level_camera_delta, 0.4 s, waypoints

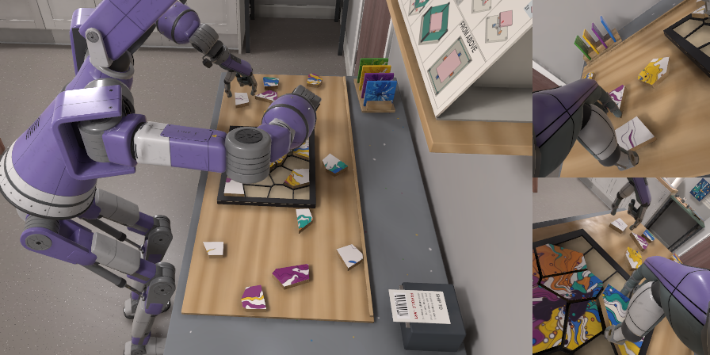R 62 933 1127, 1 100 -4, -20 4 98, 35, tips 15 12 125, 15 79 125, 6 45 63, -10 43 55. L -78 943 1385, 1 100 0, -99 1 -14, 40, tips 15 -9 124, 15 -84 126, 6 -43 74, -10 -40 66. Base. Camera 986, 0 69 72, 100 0 0

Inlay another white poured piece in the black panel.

R501511499506499502484t501513499i501488499m500499501r500500500 L500517500499501500487t500492500i500509500m500500500r500500500 B500499500
